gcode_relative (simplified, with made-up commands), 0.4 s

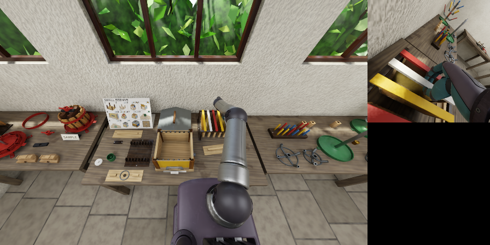R 711 -220 917, 0 1 -100, 0 -100 -1, 15, tips 15 33 124, 24 63 125, 6 62 125, -10 40 64, -21 39 57. Base. Head 0 52. Camera 20 153 1760, 61 0 -79, 0 -100 0

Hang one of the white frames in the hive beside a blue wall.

G91 G1 X-0.7 Y0.4 Z69.3 A0.0 B0.0 C0.0 S0.3
M100 (thumb) -0.8 -1.4 0.6
M100 (index) -0.9 -0.5 0.5
M100 (ring) 0.2 -0.2 -3.9
M100 (little) 0.0 0.1 -3.6
